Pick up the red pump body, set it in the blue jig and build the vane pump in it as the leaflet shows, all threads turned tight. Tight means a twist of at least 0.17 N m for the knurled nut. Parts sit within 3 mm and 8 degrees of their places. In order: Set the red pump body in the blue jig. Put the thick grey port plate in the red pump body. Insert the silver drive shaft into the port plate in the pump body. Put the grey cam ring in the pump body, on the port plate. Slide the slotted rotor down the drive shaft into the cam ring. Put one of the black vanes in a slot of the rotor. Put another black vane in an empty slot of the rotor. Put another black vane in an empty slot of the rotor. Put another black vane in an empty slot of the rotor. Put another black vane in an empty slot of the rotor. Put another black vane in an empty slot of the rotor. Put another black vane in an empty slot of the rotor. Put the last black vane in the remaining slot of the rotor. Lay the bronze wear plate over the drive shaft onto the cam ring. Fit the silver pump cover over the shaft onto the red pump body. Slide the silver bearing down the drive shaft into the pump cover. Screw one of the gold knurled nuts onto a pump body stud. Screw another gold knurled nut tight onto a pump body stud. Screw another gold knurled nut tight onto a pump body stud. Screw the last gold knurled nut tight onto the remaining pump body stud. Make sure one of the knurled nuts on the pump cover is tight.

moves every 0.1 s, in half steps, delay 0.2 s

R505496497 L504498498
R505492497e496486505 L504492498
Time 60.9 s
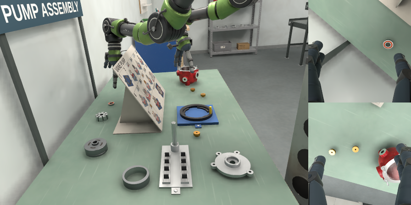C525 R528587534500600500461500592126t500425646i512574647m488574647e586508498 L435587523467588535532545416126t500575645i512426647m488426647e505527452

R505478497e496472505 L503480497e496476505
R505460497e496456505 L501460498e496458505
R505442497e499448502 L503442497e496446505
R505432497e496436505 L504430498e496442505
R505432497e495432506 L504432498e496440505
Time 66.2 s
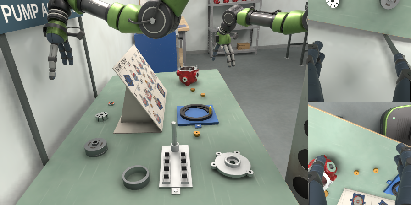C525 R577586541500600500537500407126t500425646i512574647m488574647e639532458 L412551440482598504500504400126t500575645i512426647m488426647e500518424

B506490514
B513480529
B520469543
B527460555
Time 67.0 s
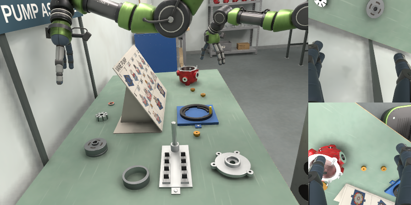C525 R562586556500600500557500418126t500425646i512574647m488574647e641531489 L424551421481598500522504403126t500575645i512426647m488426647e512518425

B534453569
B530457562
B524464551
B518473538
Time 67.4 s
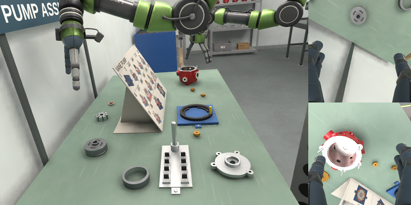C525 R545586566500600500572500431126t500425646i512574647m488574647e636532516 L437551405482598496542504409126t500575645i512426647m488426647e523518427

B511484523
hold
L499502492501500498500
hold
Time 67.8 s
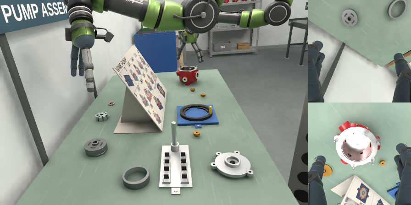C525 R538586569500600500577500437126t500425646i512574647m488574647e633532526 L443551401482598494548504413126t500575645i512426647m488426647e527518428

hold
hold
hold
hold
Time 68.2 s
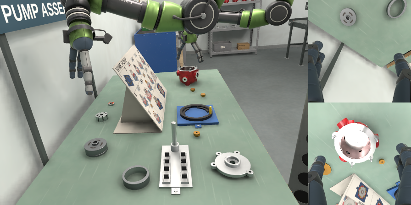C525 R538585567500600500577500437126t500425646i512574647m488574647e633532526 L442551399483598495548504413126t500575645i512426647m488426647e527518428

hold
hold
L494512482501510496500
L485528466501522493500
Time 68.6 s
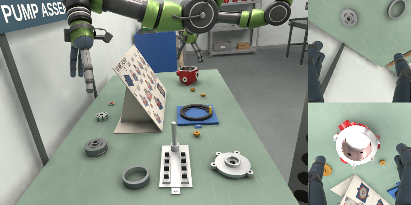C525 R538586568500600500577500437126t500425646i512574647m488574647e633532526 L442551400483598495548504413126t500575645i512426647m488426647e527518428

L470550443501538487500
L459566425502550483500
L454574412500558482500
L456576411500558482500
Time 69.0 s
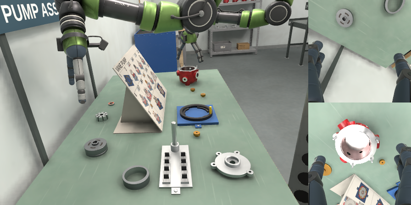C525 R538586568500600500577500437126t500425646i512574647m488574647e633532526 L438558392489599498532502405126t500575645i512426647m488426647e523515425

L465564424499550486500
L473546442499538489500
L486526467498524496500
L496510486498512499500
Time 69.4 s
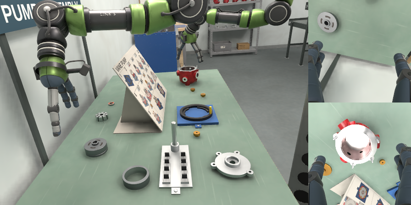C525 R538586568500600500577500437126t500425646i512574647m488574647e633532526 L431570379499600501503501400126t500575645i512426647m488426647e515508418

hold
hold
hold
hold
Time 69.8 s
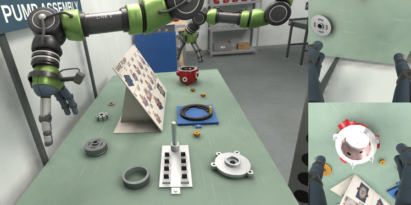C525 R538586568500600500577500437126t500425646i512574647m488574647e633532526 L431572377500600500498500400126t500575645i512426647m488426647e514506417

hold
hold
R504498501 L501498498
hold
hold
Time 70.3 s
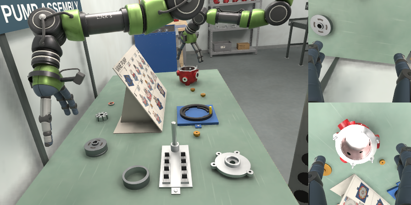C525 R538586568500600500577500437126t500425646i512574647m488574647e633532526 L430572377500600500498500400126t500575645i512426647m488426647e514506417

R504498501
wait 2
R499518502
R496536502500502500500
R496554502
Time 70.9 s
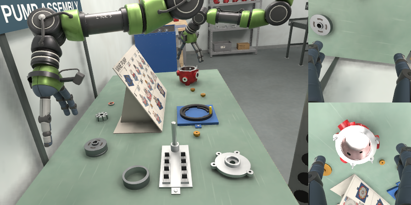C525 R538585568500600500577500437126t500425646i512574647m488574647e633532526 L430572377500600500498500400126t500575645i512426647m488426647e514506417

R499562502
R502564501500500500500
R503562500
R503552500
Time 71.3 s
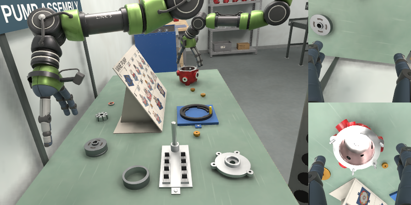C525 R537594568500600500577500436126t500425646i512574647m488574647e631531526 L430572377500600500498500400126t500575645i512426647m488426647e514506417

R503542500
R503524500
R503512500
hold
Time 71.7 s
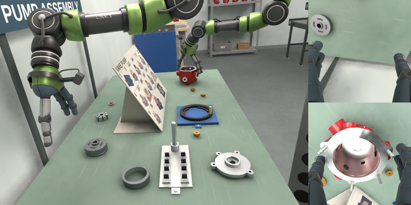C525 R537603568500600500577500436126t500425646i512574647m488574647e630531527 L430572377500600500498500400126t500575645i512426647m488426647e514506417

Rt500504500i500496500m500496500
Rt500505500i500495500m500495500
Rt500505500i500496500m500496500
Rt500498500i500496500m500496500
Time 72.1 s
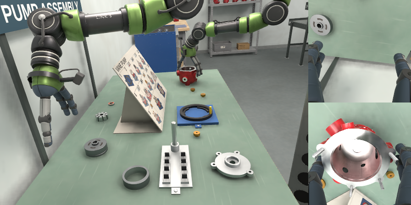C525 R537604568500600500577500436124t500428646i512570647m488570647e630531527 L430572377500600500498500400126t500575645i512426647m488426647e514506417

Ri500496500m500496500
Rt500498500i500496500m500496500
Ri500496499m500496499
Ri500496500m500496500
Rt500506502i500497501m500497501
Rt500520505i500487503m500487503
Rt500533506i500477503m500477503
Rt500535505i500472502m500472502
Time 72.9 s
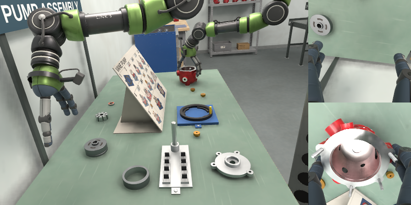C525 R537604568500600500577500436118t500428646i512563647m488563647e630531527 L430572377500600500498500400126t500575645i512426647m488426647e514506417

R504498498t500532504i500471502m500471502
R504490498i500470502m500470502
R504484498 L504496501
R503476500
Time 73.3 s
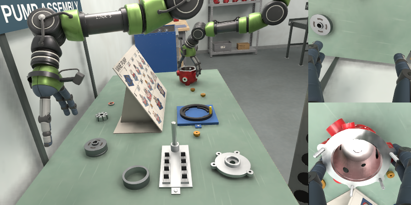C525 R537604569500600500577499436112t500434647i512563647m488563647e630531527 L430572377500600500498500400126t500575645i512426647m488426647e514506417

R502470501
R502472501
hold
R502480501
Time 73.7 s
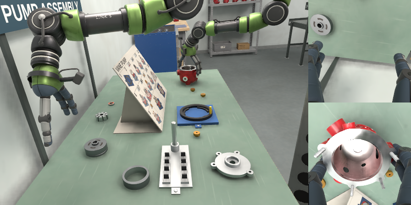C525 R538602568501600500577499436112t500435647i512564647m488564647e631531527 L430572377500600500498500400126t500575645i512426647m488426647e514506417

hold
hold
hold
R500484476500504500500
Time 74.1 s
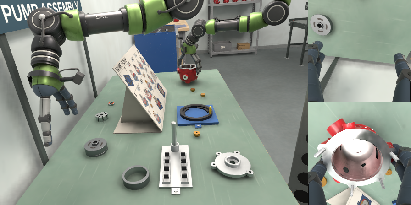C525 R537600569500600500577500436112t500435647i512564647m488564647e631531527 L430572377500600500498500400126t500575645i512426647m488426647e514506417

R499476449500508500500t500528504i500468502m500468502
R497468412500514500500
R495462387500518500500
R491460370500522500500
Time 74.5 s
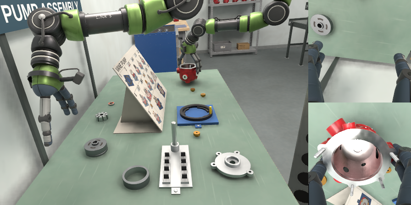C525 R537599564501600500575499434112t500434647i512564647m488564647e632532525 L430572377500600500498500400126t500575645i512426647m488426647e514506417

R490462362499524502500
R492466360499526502500
R492468360499526502500
R492470357500528500500
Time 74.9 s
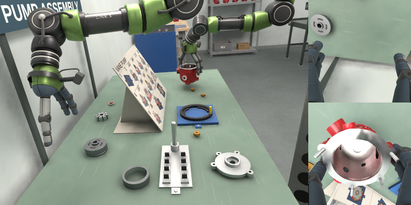C525 R535594543500600500566500425112t500434647i512564647m488564647e633532522 L430572377500600500498500400126t500575645i512426647m488426647e514506417

R492472357500528500500
R493474356500528500500
R493476356498528499500
R493476356498528499500
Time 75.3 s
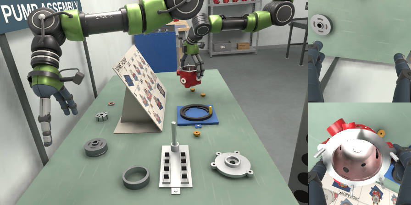C525 R534590519500600500553500415112t500434647i512564647m488564647e628531518 L430572377500600500498500400126t500575645i512426647m488426647e514506417

R494478357498528499500
R494478357498528499500
R496478359498528499500
R497480360498528499500
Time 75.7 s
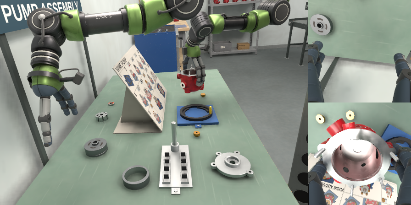C525 R532588495500600500539500408112t500434647i512564647m488564647e618528510 L430572377500600500498500400126t500575645i512426647m488426647e514506417

R499482367500526500500
R501484387499522502500
R501486413499516502500
R502488449
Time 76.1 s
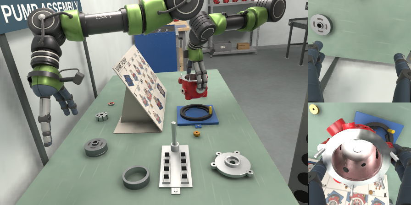C525 R531586472500600500523500403112t500434647i512564647m488564647e609522498 L430572377500600500498500400126t500575645i512426647m488426647e514506417

hold
hold
L504496501
Rt500527504
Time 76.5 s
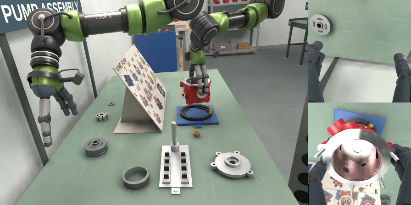C525 R531585463500600500518500402112t500434647i512564647m488564647e606520495 L430572377500600500498500400126t500575645i512426647m488426647e514506417

hold
R502502501
R500522506
R499542507499500502500
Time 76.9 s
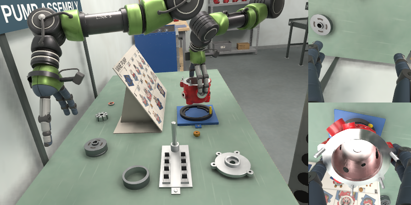C525 R531585463500600499518499402112t500434647i512564647m488564647e606520495 L430572377500600500498500400126t500575645i512426647m488426647e514506417

R499556507
R502552504
R504540501
R506528500
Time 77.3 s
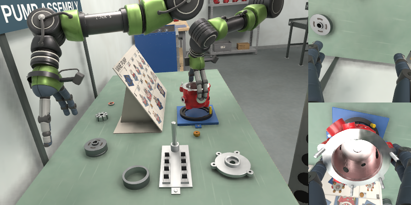C525 R531594464500600499518499402112t500434647i512564647m488564647e605519494 L430572377500600500498500400126t500575645i512426647m488426647e514506417

R504522498
R503514500
R503504500
hold
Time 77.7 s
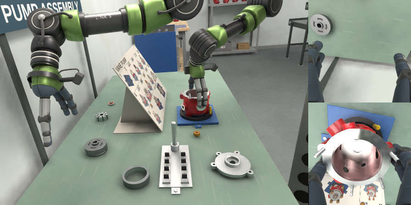C525 R531600464500600499518499402112t500434647i512564647m488563647e603518493 L430572377500600500498500400126t500575645i512426647m488426647e514506417

hold
R505494504500502500500
R505494504500504500500
hold
hold
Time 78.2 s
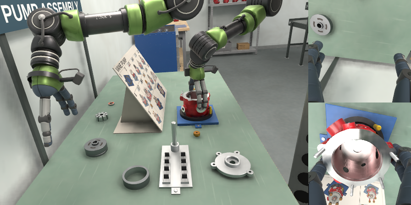C525 R531601464499600499518499402112t500434647i512564647m488563647e603518493 L430572377500600500498500400126t500575645i512426647m488426647e514506417

Rt500526504i500467502m500467502
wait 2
R503500503t500513503i500484502m500484502
Rt500501500i500501500m500501500
Rt500499500i500502500m500502500
Rt500498500i500502500m500502500
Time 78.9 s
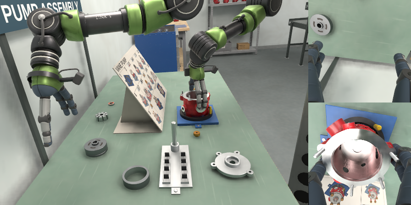C525 R531601464499600499516499401114t500433647i512564647m488564647e603518493 L430572377500600500498500400126t500575645i512426647m488426647e514506417

Rt500497501i500503500m500503500
Rt500497500i500506500m500506500
Rt500496499i500506500m500506500
Rt500496499
hold
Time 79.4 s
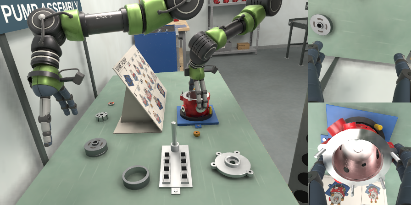C525 R531601464499600499516499401126t500428646i512573647m488573647e603518493 L430572377500600500498500400126t500575645i512426647m488426647e514506417

hold
R504476501 Lt500496500i500504500m500504500
R504454501 Lt500488500i500512500m500512500
R503432500 Lt500488500i500512500m500512500
R507422501 L505498504500502500500t500489500i500511500m500511500
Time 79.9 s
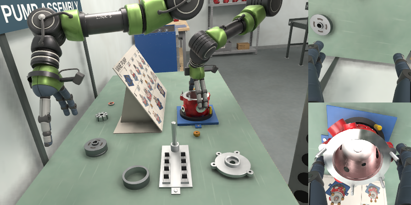C525 R531598464499600499516499401126t500425646i512574647m488574647e604519494 L430572377500600500498500400121t500570646i512432647m488432647e514506417

R522420508500492500500 L507510517500516500500t500489500i500511500m500511500
R544424517500482500500 L508524533500534500500t500497500i500502500m500502500
R582440534500472500500 L511544557503558500500t500486501i500510501m500510501
R615460547500464500500 L514554576503574500500t500496500i500504500m500504500
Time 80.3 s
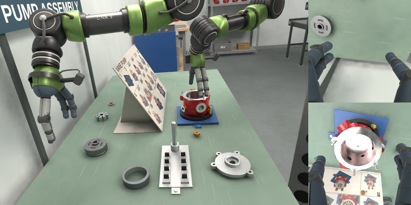C525 R533586465499600498520499402126t500425646i512574647m488574647e609522497 L430574379501600500490500400095t500557646i512444647m488444647e516508418

R642480560503462500500 L516564585502586501500t500490500i500509500m500509500
R651492565503462500500 L516566591502590501500t500503499i500499499m500499499
R654502567503464500500 L516570591500590503500
R654508567503466500500 L516570591500590503500
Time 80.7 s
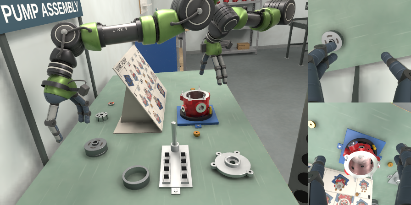C525 R553580474499600499540499408126t500425646i512574647m488574647e630531510 L432584392502600501447502415081t500549646i512451647m488451647e525516424

R652510569503468500500 L515572590502588504500
R649512566501468498500 L515566587502584504500
R642512565503470497500 L514556573500572503500
R630512558501472498500 L511542557499554504500
